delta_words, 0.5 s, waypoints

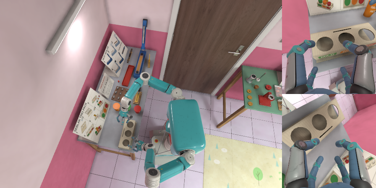R -155 1480 486, -18 82 -55, -98 -17 7, 55, tips 0 -39 124, 30 0 123, 0 30 123, -30 0 123. L -58 1537 304, -70 64 33, -10 -54 84, 91, tips 0 51 123, 51 0 123, 0 -53 123, -54 0 123. Base. Camera 1625, 1 89 46, 100 -1 0

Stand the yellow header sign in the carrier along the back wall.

R right 44 up 6 away 119 tipaway 6 ccw 7 close 20t500514497i489500497m500491497r510500497 L left 18 up 46 near 79 tipnear 2 cw 12 tipright 2 close 1t500500500i500500500m500501500r502500500 B500500500
